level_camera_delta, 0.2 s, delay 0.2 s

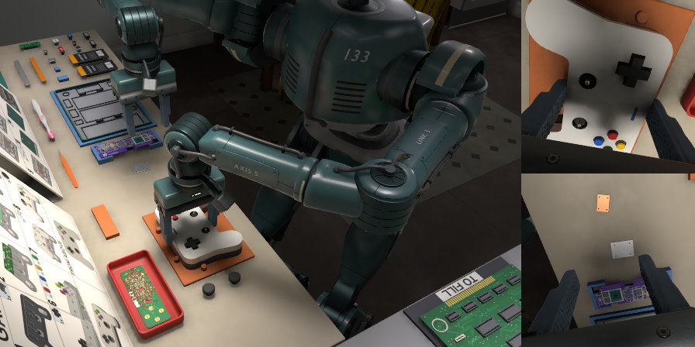R -192 604 865, 0 100 0, -85 0 -53, 60. L -91 688 668, -3 100 5, -85 0 -52, 77. Base. Camera 725, 3 64 77, 100 -5 0

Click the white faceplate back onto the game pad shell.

R500500500500500500501 L500514500500500500490 B500500500
